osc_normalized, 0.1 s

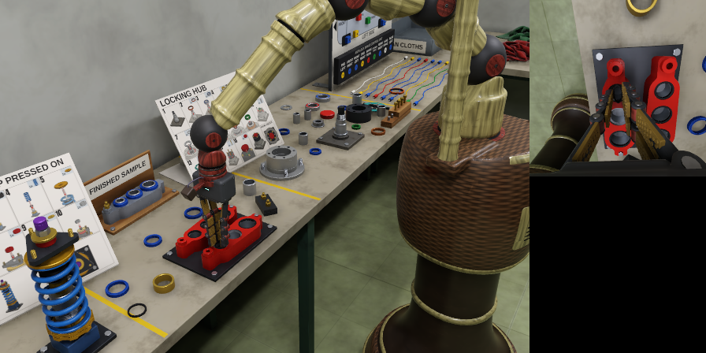R 274 671 65, 0 0 -100, 97 25 0, 17. Base. Camera -621 1229 799, 69 -54 -48, -64 -77 -5

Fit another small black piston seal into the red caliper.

[0.000, 0.000, 0.000, 0.000, 0.000, 0.000, 0.44, 0.000, 0.000, 0.000]
